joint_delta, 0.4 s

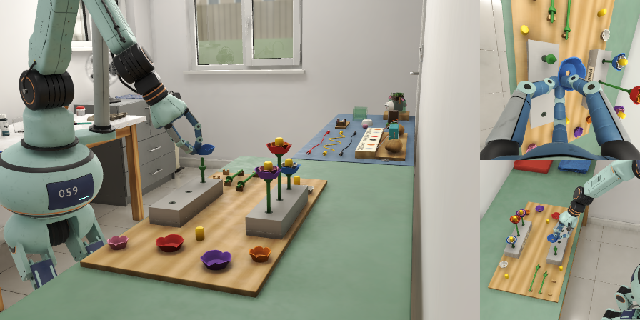R joints -4 15 119 55 31 -44, 457 137 157, 26 44 -86, 96 -6 26, 1, tips 0 -9 146, 8 5 147, -7 3 147. Torso joints 255. Base. Camera 1316 -598 406, -67 70 -25, 73 68 -3

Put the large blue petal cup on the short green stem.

R483485546562468443499t500502499i496498498m504498498
